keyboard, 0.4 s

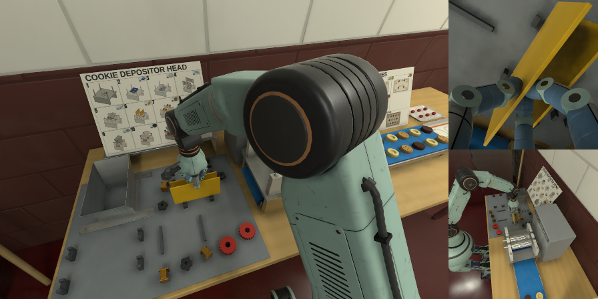R -96 540 382, 2 100 -5, -29 5 96, 0, tips 0 -9 146, 4 5 146, -6 5 145. Base. Camera 1437, 0 70 71, 100 0 0

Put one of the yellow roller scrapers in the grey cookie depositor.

> d44 r57 w13 i1 e10 z18
